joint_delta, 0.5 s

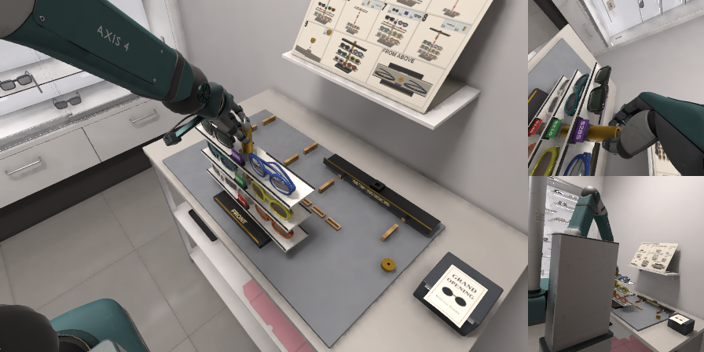R joints 65 11 125 -3 -44, 268 -475 293, -26 -43 -86, 85 -53 1, 19, tips 15 29 124, 21 64 125, 3 63 125. Torso joints 719. Base. Camera -179 -157 712, 54 -45 -71, -66 -75 -3

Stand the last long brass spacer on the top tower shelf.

R500503501496500486t501500500i500499500m500499500 B500500500
